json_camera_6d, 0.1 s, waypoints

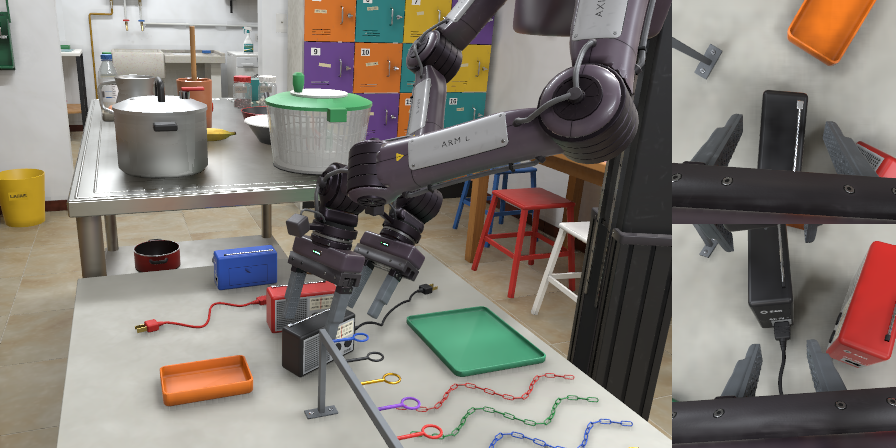R 45 136 1035, -47 86 -20, -71 -24 66, 44. L -40 147 936, -26 96 9, -71 -26 66, 80. Base. Camera 515, 3 -95 -32
{"right": {"position": [0.045, 0.136, 1.035], "rotation": [-0.522, -0.455, -0.721, -0.709, -0.238, 0.664], "gripper": 0.044}, "left": {"position": [-0.040, 0.147, 0.936], "rotation": [-0.655, -0.111, -0.748, -0.708, -0.256, 0.658], "gripper": 0.080}, "base": [0.000, 0.000, 0.000]}

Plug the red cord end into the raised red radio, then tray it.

{"right": {"position": [0.059, 0.120, 1.054], "rotation": [-0.511, -0.455, -0.729, -0.715, -0.246, 0.654], "gripper": 0.044}, "left": {"position": [-0.036, 0.119, 0.940], "rotation": [-0.659, -0.105, -0.745, -0.709, -0.246, 0.661], "gripper": 0.080}, "base": [0.000, 0.000, 0.000]}
